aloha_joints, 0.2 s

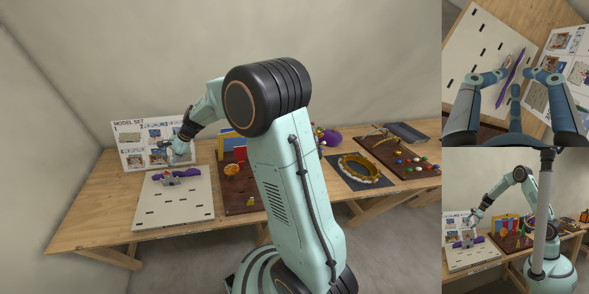R joints -10 27 99 45 44 -8, 533 217 189, 14 53 -84, 97 -24 1, 29, tips 0 -23 147, 20 12 146, -19 11 146. Torso joints 319. Base. Camera 43 178 700, 66 -28 -70, -39 -92 0
[-0.166, 0.471, 1.733, 0.779, 0.776, -0.143, 0.20, 0.000, -0.023, 0.147, 0.020, 0.012, 0.146, -0.019, 0.011, 0.146, 0.319, 0.000, 0.000, 0.000]

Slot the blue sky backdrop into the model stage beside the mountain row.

[-0.067, 0.455, 1.708, 0.754, 0.863, -0.188, 0.21, 0.000, -0.023, 0.147, 0.020, 0.012, 0.146, -0.019, 0.011, 0.146, 0.319, 0.000, 0.000, 0.000]
